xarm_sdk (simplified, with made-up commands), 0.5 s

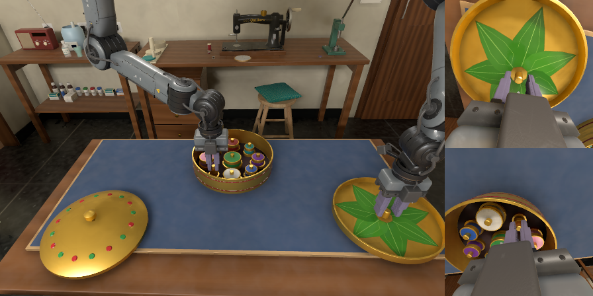R 177 4 61, 0 0 -100, -1 -100 0, 11. L 331 468 46, 0 -1 -100, 0 -100 1, 34. Base. Camera 793 73 596, -80 -5 -60, -4 100 -3
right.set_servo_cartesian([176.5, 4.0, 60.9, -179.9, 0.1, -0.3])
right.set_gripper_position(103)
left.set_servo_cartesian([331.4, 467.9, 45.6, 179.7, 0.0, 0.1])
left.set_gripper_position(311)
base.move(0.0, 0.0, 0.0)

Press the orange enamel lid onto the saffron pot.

right.set_servo_cartesian([176.5, 4.1, 45.6, -179.9, 0.1, -0.3])
right.set_gripper_position(3)
left.set_servo_cartesian([331.5, 467.8, 38.2, 179.8, 0.0, 0.1])
base.move(-0.1, 0.1, 0.0)
